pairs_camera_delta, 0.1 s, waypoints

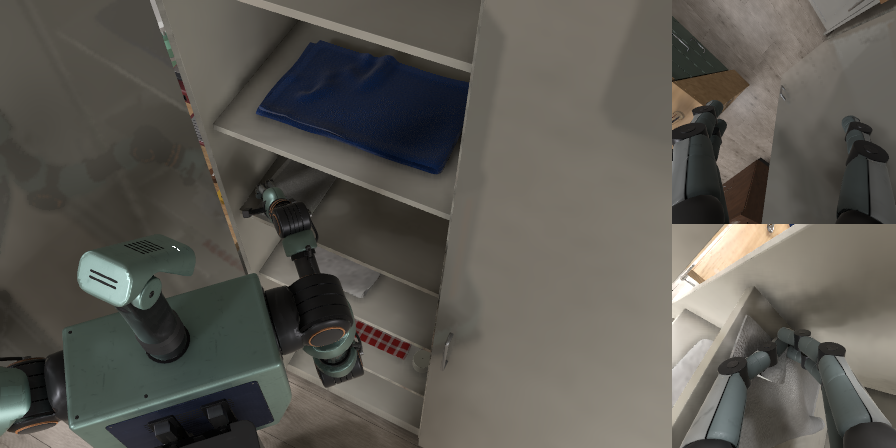R -181 -71 1667, -36 -26 90, -15 -93 -33, 0, tips 0 -5 146, 12 1 147, -12 9 147. L -632 161 1262, 6 56 83, 96 -27 11, 126, tips 0 75 145, 12 -74 147, -12 -74 147. Camera 1691, -6 -56 -83

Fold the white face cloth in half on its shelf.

R: position x=+1 y=+0 z=+0 rotation rx=+0.0 ry=+0.0 rz=+0.3 thumb thumb_x=+0 thumb_y=+8 thumb_z=-4 index index_x=+0 index_y=-6 index_z=-3 middle middle_x=+0 middle_y=-8 middle_z=-3 | L: position x=+1 y=+0 z=+0 rotation rx=+0.0 ry=+0.0 rz=+0.0
